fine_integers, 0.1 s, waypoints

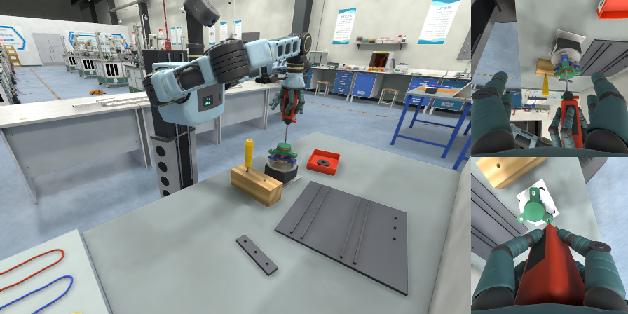R 441 37 280, 0 2 -100, -66 75 2, 16, tips 19 -15 129, 19 17 130, -19 19 131, -19 -17 130. L 399 173 255, -6 -64 -77, 100 -10 0, 112, tips 19 66 131, 19 -66 131, -19 -66 131, -19 67 131. Base. Camera 610 -782 476, -39 81 -44, 90 44 2
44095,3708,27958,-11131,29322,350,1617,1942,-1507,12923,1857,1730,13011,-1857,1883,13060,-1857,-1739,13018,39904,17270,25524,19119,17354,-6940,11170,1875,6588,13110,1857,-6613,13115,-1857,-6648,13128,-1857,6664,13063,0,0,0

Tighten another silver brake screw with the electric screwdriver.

44085,3683,27487,-11150,29381,339,211,1769,1115,11425,1957,-2464,10109,-1757,-2427,10058,-1757,2423,10049,39982,17260,25505,19212,17386,-6923,11170,1850,6557,13059,1857,-6605,13121,-1857,-6640,13134,-1857,6698,13118,2,-3,10
